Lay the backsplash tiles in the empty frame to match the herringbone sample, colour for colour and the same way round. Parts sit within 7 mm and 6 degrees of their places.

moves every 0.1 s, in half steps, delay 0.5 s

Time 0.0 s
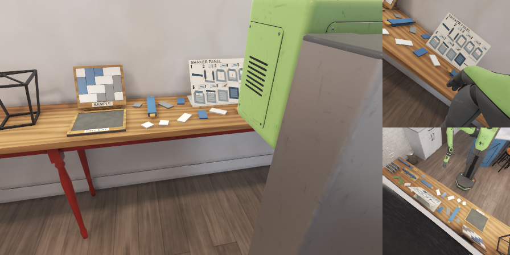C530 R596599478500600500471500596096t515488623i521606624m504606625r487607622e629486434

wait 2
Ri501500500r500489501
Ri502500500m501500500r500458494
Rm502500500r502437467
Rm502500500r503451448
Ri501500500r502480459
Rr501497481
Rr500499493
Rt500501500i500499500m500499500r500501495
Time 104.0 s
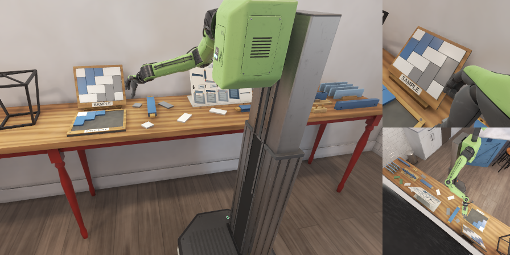C530 R423622557464592512450470581064t515507624i524586626m506586625r490540566e524567541

B479500500
hold
hold
hold
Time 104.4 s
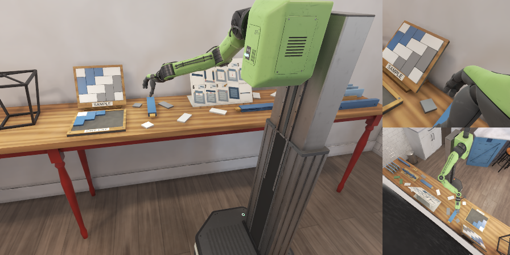C530 R445622561464592512450470581064t515507624i524586626m506586625r490540566e546567546

hold
hold
hold
hold
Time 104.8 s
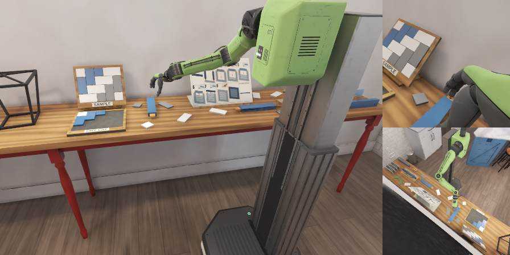C530 R450622563464592512450470581064t515507624i524586626m506586625r490540566e551567547

hold
hold
hold
R530510485502492493500
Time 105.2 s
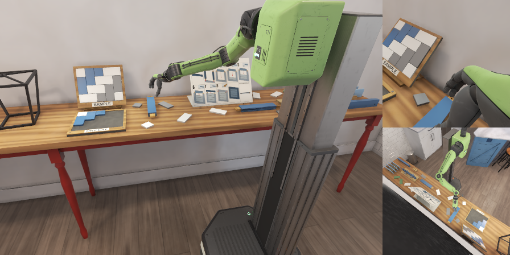C530 R449622563464592512450470581064t515507624i524586626m506586625r490540566e551567547

R558524472507482486500
R575530465507476481500
R578532462506476479500
R579536460503476479500
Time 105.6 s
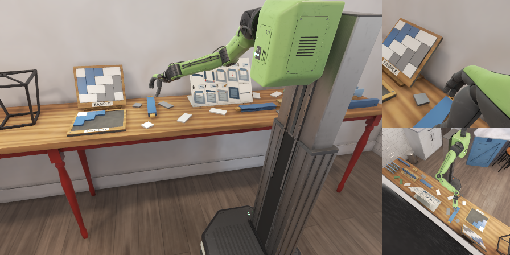C530 R449622562464592512450470581064t515507624i524586626m506586625r490540566e551567547

R579536460502474477500
R581536460501474476500
R581536463499476477500
R577534464498476479500
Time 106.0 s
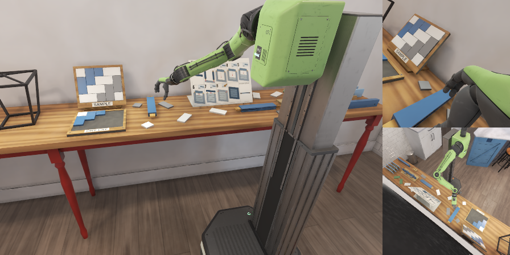C530 R464628556474596512435473571064t515507624i524586626m506586625r490540566e558558553

R572530468496478480500
R560524472496482483500
R548518480496486485500
R528510490
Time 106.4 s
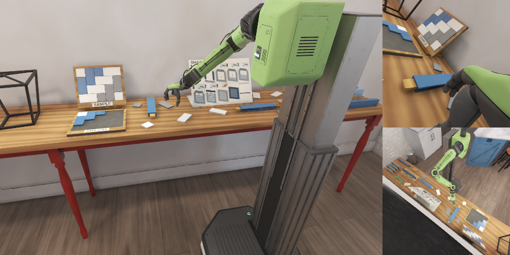C530 R480635547488599509419485557064t515507624i524586626m506586625r490540566e561549557

hold
hold
hold
R501528504496494501500
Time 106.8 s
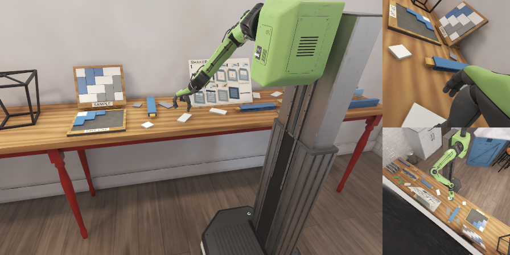C530 R494640541500600506411497545064t515507624i524586626m506586625r490540566e561543559

R502554506494490502500
R503558503494492505500
R500544500495496504500
R499526498497498503500
